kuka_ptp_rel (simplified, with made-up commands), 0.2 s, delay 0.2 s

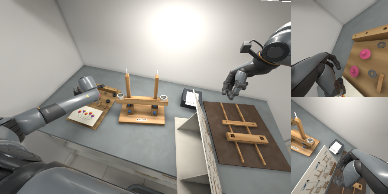R joints 101 81 -93 117 104 -70 53, 523 -191 336, -46 8 -88, 89 6 -46, 25, tips 17 26 124, 25 67 125, 6 67 125, -13 40 67. L joints 12 64 -34 88 21 -81 83, 498 560 68, -25 19 -95, -50 -87 -4, 13, tips 17 -26 108, 26 -67 109, 6 -44 75, -13 -40 67. Torso joints 693. Base. Head 17 49. Camera 125 23 684, 63 19 -75, 29 -96 0

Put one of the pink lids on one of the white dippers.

R: PTP_REL {A1 -0.03, A2 -0.07, A3 -0.01, A4 -0.11, A5 0.01, A6 0.01, A7 -0.05}
L: PTP_REL {A1 0.93, A2 -1.05, A3 -0.74, A4 -1.57, A5 -0.48, A6 0.42, A7 -0.08}
L: GRIP(13.1)
